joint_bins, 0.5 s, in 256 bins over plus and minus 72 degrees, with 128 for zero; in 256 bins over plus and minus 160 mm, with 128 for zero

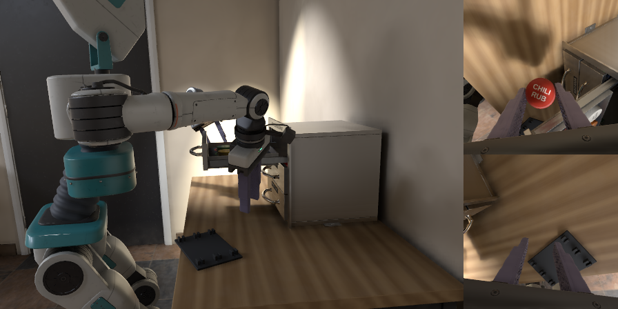R joints 106 88 -105 110 -74 79 67, 392 -371 140, 9 32 -94, -70 -65 -29, 45. L joints 55 54 -43 114 -89 77 -65, 466 137 185, 21 -58 -78, 85 -29 44, 51. Torso joints 292. Base. Camera 110 -1110 417, 30 93 -20, 95 -31 -4

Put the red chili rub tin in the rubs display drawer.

128 128 128 128 128 128 128 89 191 74 91 120 112 179 125 89 128 128 128 128
